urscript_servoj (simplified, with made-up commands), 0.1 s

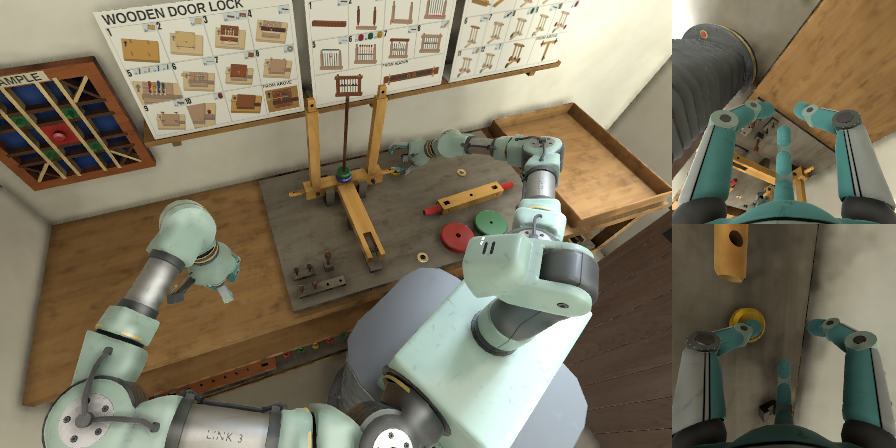R joints 70 74 -96 78 107 -23 42, 579 -543 864, 69 12 -72, 58 -68 44, 61, tips 0 -38 147, 33 19 147, -33 19 147. L joints 109 46 -97 105 141 -113 -38, 474 232 1074, 0 0 -100, 71 71 0, 27, tips 0 22 146, 19 -11 146, -19 -11 146. Torso joints 383. Base. Camera 85 274 1780, 40 -40 -83, -69 -72 2
right: servoj([1.2202, 1.2865, -1.6822, 1.3550, 1.8678, -0.3983, 0.7249])
right: rq_move(146)
right: set_thumb([0.000, -0.038, 0.147])
right: set_index([0.033, 0.019, 0.147])
right: set_middle([-0.033, 0.019, 0.147])
left: servoj([1.8961, 0.7943, -1.6941, 1.8398, 2.4666, -1.9764, -0.6682])
left: rq_move(207)
left: set_thumb([0.000, 0.022, 0.146])
left: set_index([0.019, -0.011, 0.146])
left: set_middle([-0.019, -0.011, 0.146])
set_torso([0.383])
set_base([0.000, 0.000, 0.0000])

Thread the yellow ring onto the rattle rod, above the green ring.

right: servoj([1.2675, 1.3053, -1.6812, 1.3821, 1.8556, -0.4768, 0.7743])
right: rq_move(152)
right: set_thumb([0.000, -0.037, 0.147])
right: set_index([0.030, 0.017, 0.146])
right: set_middle([-0.030, 0.017, 0.146])
left: servoj([1.8967, 0.7951, -1.6940, 1.8412, 2.4668, -1.9764, -0.6676])
left: rq_move(206)
left: set_index([0.018, -0.010, 0.146])
left: set_middle([-0.018, -0.010, 0.146])
set_base([0.000, 0.000, -0.0001])
